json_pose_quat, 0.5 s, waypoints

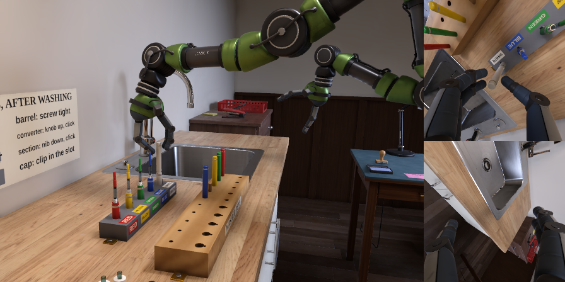R 393 -339 201, 67 -27 -70, 64 -27 72, 126, tips 0 -75 146, 12 74 147, -12 74 147. L 723 124 144, -20 -18 -96, 71 65 -27, 24, tips 0 20 146, 12 -20 146, -12 -21 147. Base. Camera 306 1034 365, 27 -94 -20, -96 -28 2
{"right": {"position": [0.393, -0.339, 0.201], "rotation": [0.322, 0.765, 0.513, 0.219], "gripper": 0.126, "thumb": [0.000, -0.075, 0.146], "index": [0.012, 0.074, 0.147], "middle": [-0.012, 0.074, 0.147]}, "left": {"position": [0.723, 0.124, 0.144], "rotation": [0.056, -0.396, -0.908, 0.125], "gripper": 0.024, "thumb": [0.000, 0.020, 0.146], "index": [0.012, -0.020, 0.146], "middle": [-0.012, -0.021, 0.147]}, "base": [0.000, 0.000, 0.000]}

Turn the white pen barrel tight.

{"left": {"position": [0.720, 0.125, 0.144], "rotation": [-0.032, 0.220, -0.966, 0.132], "gripper": 0.023, "thumb": [0.000, 0.021, 0.146], "middle": [-0.012, -0.020, 0.147]}}
